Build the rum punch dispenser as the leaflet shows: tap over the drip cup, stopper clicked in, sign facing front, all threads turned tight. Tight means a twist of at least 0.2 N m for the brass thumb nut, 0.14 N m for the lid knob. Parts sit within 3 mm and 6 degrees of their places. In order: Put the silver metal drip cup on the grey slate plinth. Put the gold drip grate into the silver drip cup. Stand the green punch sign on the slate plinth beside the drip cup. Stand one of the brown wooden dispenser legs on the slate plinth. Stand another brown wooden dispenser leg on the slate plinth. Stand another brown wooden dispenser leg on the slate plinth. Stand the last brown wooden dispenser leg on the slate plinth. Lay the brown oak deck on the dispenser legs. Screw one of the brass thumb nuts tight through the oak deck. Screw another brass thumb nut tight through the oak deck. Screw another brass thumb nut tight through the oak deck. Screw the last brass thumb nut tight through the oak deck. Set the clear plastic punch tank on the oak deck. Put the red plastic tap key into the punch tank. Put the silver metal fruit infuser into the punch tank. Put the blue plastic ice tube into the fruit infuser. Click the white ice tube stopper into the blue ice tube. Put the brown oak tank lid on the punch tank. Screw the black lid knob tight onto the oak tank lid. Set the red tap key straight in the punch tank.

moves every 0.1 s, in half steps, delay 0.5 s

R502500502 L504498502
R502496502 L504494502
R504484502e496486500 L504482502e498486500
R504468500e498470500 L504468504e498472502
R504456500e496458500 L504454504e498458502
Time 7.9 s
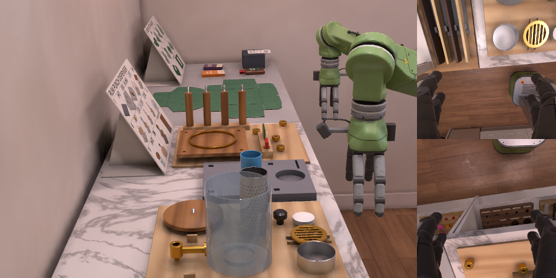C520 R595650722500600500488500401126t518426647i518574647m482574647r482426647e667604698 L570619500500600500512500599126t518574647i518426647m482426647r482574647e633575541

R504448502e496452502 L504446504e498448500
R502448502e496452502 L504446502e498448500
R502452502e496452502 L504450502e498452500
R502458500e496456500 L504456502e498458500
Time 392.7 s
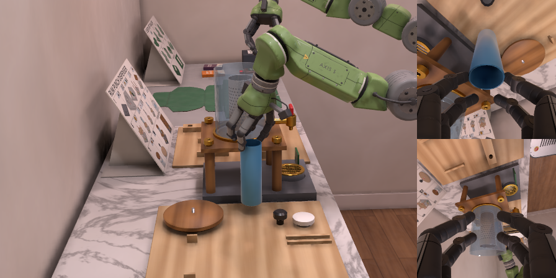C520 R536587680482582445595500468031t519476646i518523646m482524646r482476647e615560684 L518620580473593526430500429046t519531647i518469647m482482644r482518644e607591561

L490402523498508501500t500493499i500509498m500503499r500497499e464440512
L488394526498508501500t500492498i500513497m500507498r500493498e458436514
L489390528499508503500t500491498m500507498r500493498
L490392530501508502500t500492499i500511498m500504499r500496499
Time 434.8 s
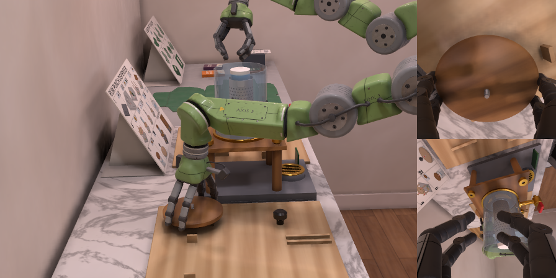C520 R514587666486582445597499474031t519476646i518523646m482524646r482476647e587551658 L484660569490599506450500413126t519577645i518423645m482425646r482577645e565592541

hold
hold
L504488499
L506476498
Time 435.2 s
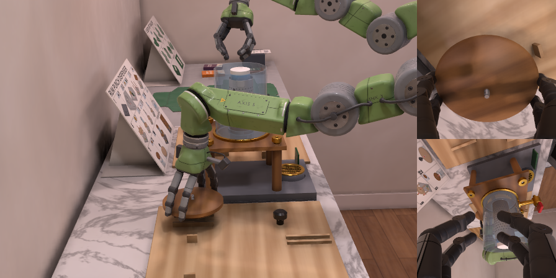C520 R514587666485582445597499474031t519476646i518523646m482524646r482476647e587551658 L485655569490599506450500413126t519577645i518423645m482425646r482577645e565591541

L506458500502504499500
L510442503502508499500
L511420506502510499500
L512404508504510499500e491470506
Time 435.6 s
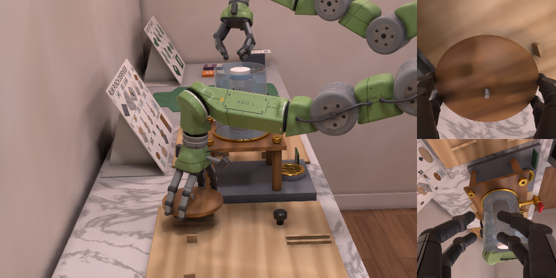C520 R514587666485582445597499474031t519476646i518523646m482524646r482476647e587551658 L484654569490599506450500413126t519577645i518423645m482425646r482577645e565591541

L513390512504512499500e488466507
L517386515504514499500
L518386519503514497500
L520386522501514497500
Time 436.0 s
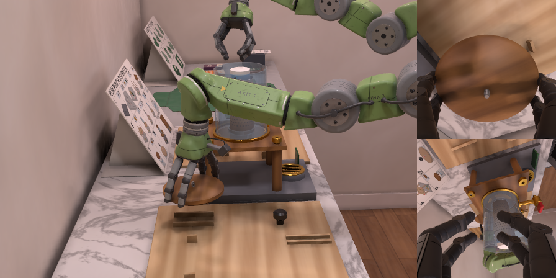C520 R514587666486582445597499474031t519476646i518523646m482524646r482476647e587551658 L486642570491599507446501416126t519577645i518423645m482425646r482577645e565588541

L520386529501514497500t498468507i501550507m501548506r501446506
L524390534503514497500
L526392539504514499500
L529396547502514499500
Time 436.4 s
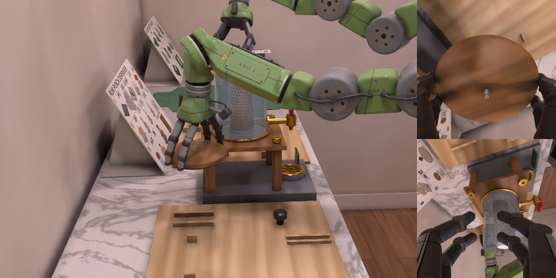C520 R514587666486582445597499474031t519476646i518523646m482524646r482476647e587551658 L489619573492599511439504421126t519577645i518423645m482425646r482577645e564580543

L533404558499516498500
L540416568499516498500
L546434579500516500500
L551454587498514501500
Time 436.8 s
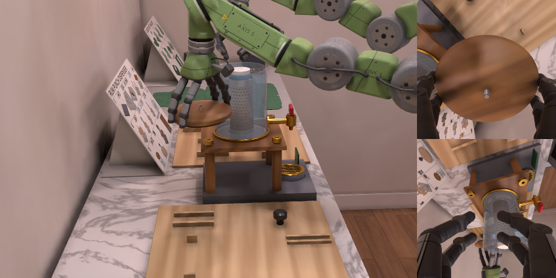C520 R514587666486582445597499474031t519476646i518523646m482524646r482476647e587551658 L493596581494599513431505428126t519577645i518423645m482425646r482576645e563564546

L554478588496514501500
L553494587497514503500
L549508575499512503500
L541512561499510503500
